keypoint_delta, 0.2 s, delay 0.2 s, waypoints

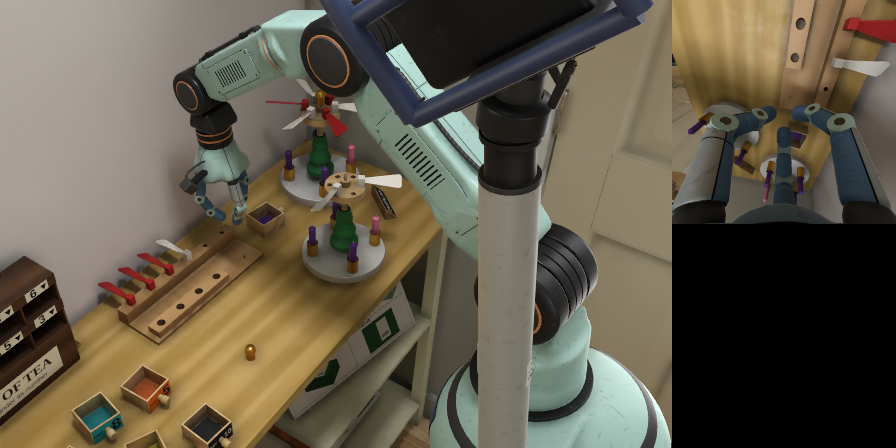R -176 901 1069, 11 99 -6, -52 11 85, 22, tips 0 -19 146, 16 10 146, -17 10 147. Base. Camera 1815, 1 65 76, 100 -1 0

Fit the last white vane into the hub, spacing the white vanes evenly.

R428548489513500518472500484t500500500i500500500m500500500 B500500500
